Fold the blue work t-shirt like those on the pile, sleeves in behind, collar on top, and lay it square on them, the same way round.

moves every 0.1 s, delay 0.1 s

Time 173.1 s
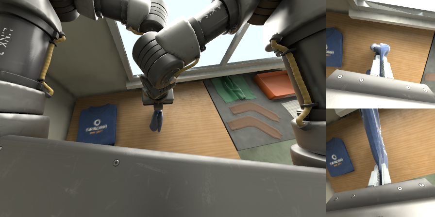C560 R494605317495597524600503509007e547507318 L490605363495597524600503509007e440513335 E506560

hold
hold
hold
hold
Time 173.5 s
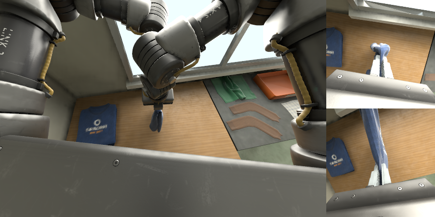C560 R494605317495597524600503509007e547507318 L490605363495597524600503509007e440513335 E506560

hold
hold
hold
hold
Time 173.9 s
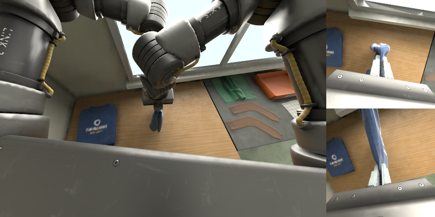C560 R494605317495597524600503509007e547507318 L490605363495597524600503509007e440513335 E506560

hold
hold
B500500502
B500500509
B500500520
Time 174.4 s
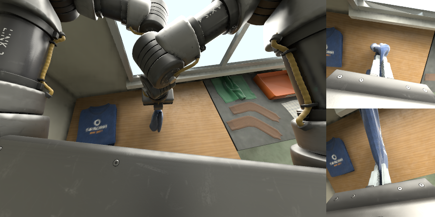C560 R494605317495597524600503509007e547507318 L490605363495597524600503509007e440513335 E506560

B500500532
B500500543
R497500499 L497499500 B500500552
L497499500 B500500560
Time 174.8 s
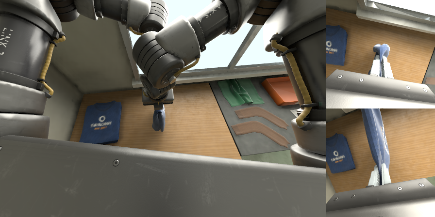C560 R494605317495597524600503509007e546507318 L490605363494597524600504509007e439513335 E506560

R498499499 B500500568
B500500575
L499500499 B500500579
B500500582
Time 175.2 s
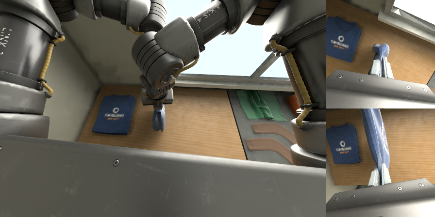C560 R493605317495597524600503509007e546507318 L490605363495597524600503509007e439512335 E506560

B500500584
B500500582
B500500580
B500500578
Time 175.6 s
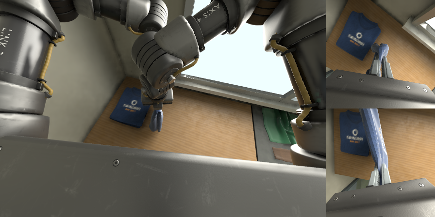C560 R494605317495597524600503509007e547507318 L490605363495597524600503509007e440513335 E506560

B500500573
B500500566
B500500557
L501499500 B500500549
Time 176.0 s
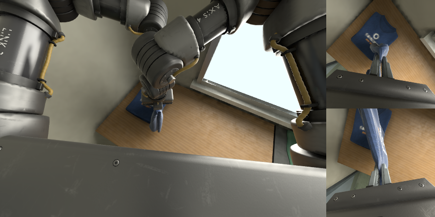C560 R494605317495597524600503509007e547507318 L490605363495597524600503509007e439513335 E506560

R502500500 L502499500 B500500538
B500500526
B500500515
R503499499 L503500500
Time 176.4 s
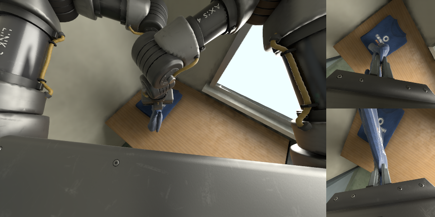C560 R494605317495597524600503509007e547507318 L490605363495597524600503509007e440513335 E506560

hold
hold
R500500500
hold
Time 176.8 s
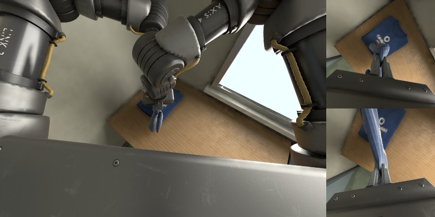C560 R494605317495597524600503509007e547507318 L490605363495597524600503509007e439513335 E506560

hold
hold
hold
hold
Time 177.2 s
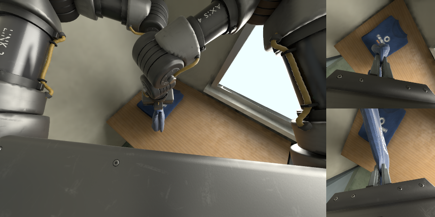C560 R494605317495597524600503509007e547507318 L490605363495597524600503509007e440513335 E506560

hold
hold
hold
hold
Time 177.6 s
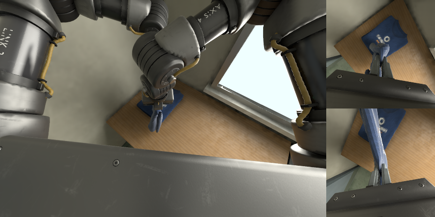C560 R494605317495597524600503509007e547507318 L490605363495597524600503509007e440513335 E506560

hold
hold
hold
hold
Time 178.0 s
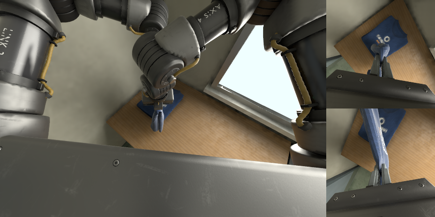C560 R494605317495597524600503509007e547507318 L490605363495597524600503509007e440513335 E506560

hold
hold
hold
hold
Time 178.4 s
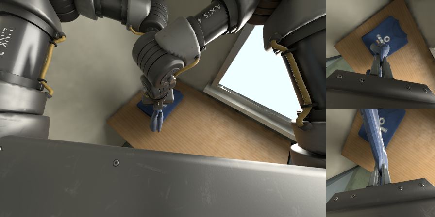C560 R494605317495597524600503509007e547507318 L490605363495597524600503509007e440513335 E506560

hold
R502500503500499499500 L501500502500499499500
R504500506 L501500506
R507500512501498497500 L502500511501498497500
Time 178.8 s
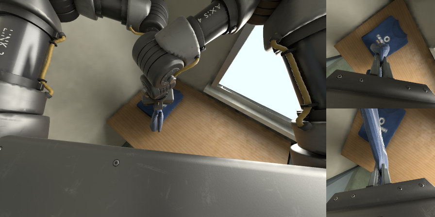C560 R494605317495597524600503509007e547507318 L490605363495597524600503509007e440513335 E506560

R509500516502497496500 L503500516502497496500
R512500521502496494500 L504500520502496494500
R514500524502496494500 L504500523502496493500
R515499527502495493500 L504500525502495492500
